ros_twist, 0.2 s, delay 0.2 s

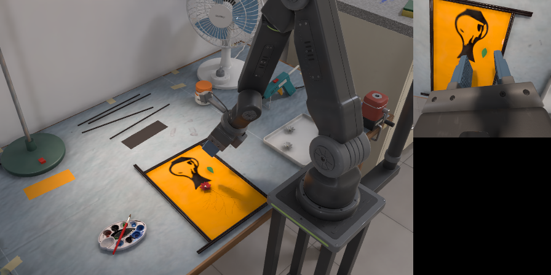R 331 26 106, 48 15 -87, 31 -95 0, 41. Camera -298 627 861, 57 -51 -64, -67 -74 0

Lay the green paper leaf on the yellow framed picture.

twist: {linear: {x: -0.030, y: -0.012, z: 0.054}, angular: {x: 0.00, y: 0.00, z: 0.00}}
gripper: {position: 0.094}
